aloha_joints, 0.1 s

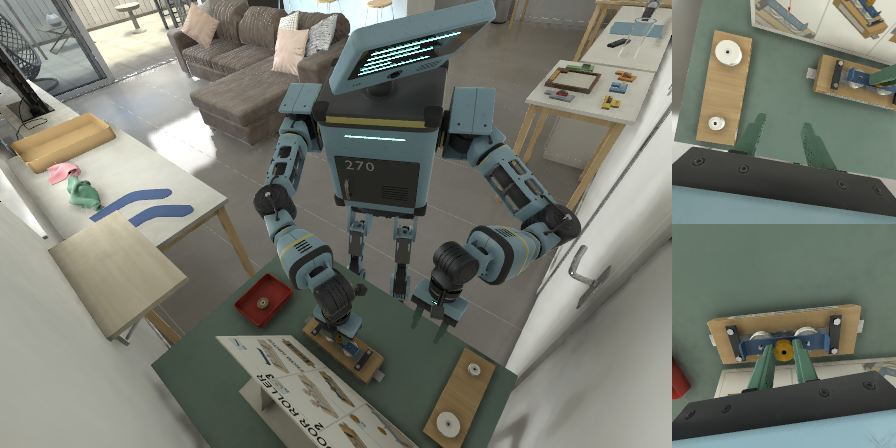R joints 90 1 -86 53 -103 86 -110, 559 -8 68, 1 -2 -100, 30 95 -1, 25. L joints 72 44 -60 106 -119 84 29, 521 206 128, 34 -15 -93, -41 -91 0, 50. Torso joints 498. Base. Camera 891 150 877, -65 -25 -72, -27 96 -9
[1.253, 0.769, -1.044, 1.849, -2.085, 1.462, 0.505, 0.45, 1.564, 0.018, -1.506, 0.928, -1.802, 1.493, -1.927, 0.23, 0.498, 0.000, 0.000, 0.000]

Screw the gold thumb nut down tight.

[1.252, 0.769, -1.044, 1.849, -2.085, 1.462, 0.505, 0.45, 1.553, 0.017, -1.484, 0.927, -1.823, 1.503, -1.450, 0.00, 0.498, 0.000, 0.000, 0.000]
